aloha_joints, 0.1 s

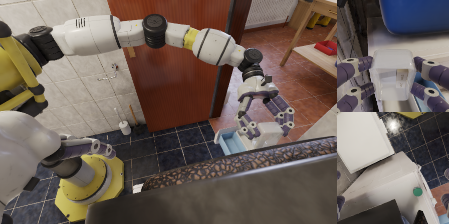R joints 112 12 -88 81 -70 100 141, 674 0 226, 0 0 -100, -34 94 0, 202, tips 29 -117 235, 29 116 235, -29 116 235, -29 -116 235. L joints 89 46 -111 39 -2 63 173, 1015 532 30, 49 -79 -38, -86 -52 -3, 70, tips 29 48 234, 29 -48 234, -29 -48 234, -29 48 234. Torso joints 500. Camera 905 68 566, -40 52 -75, 84 53 -8
[1.556, 0.797, -1.936, 0.688, -0.026, 1.101, 3.016, 0.35, 0.029, 0.048, 0.234, 0.029, -0.048, 0.234, -0.029, -0.048, 0.234, -0.029, 0.048, 0.234, 1.950, 0.211, -1.531, 1.414, -1.223, 1.738, 2.468, 1.00, 0.029, -0.117, 0.235, 0.029, 0.116, 0.235, -0.029, 0.116, 0.235, -0.029, -0.116, 0.235, 0.500]

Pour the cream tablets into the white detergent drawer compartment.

[1.505, 0.799, -1.890, 0.659, 0.039, 1.132, 2.988, 0.27, 0.029, 0.038, 0.232, 0.029, -0.032, 0.231, -0.029, -0.032, 0.231, -0.029, 0.032, 0.231, 1.950, 0.211, -1.531, 1.414, -1.223, 1.739, 2.467, 1.00, 0.029, -0.117, 0.235, 0.029, 0.116, 0.235, -0.029, 0.116, 0.235, -0.029, -0.116, 0.235, 0.500]
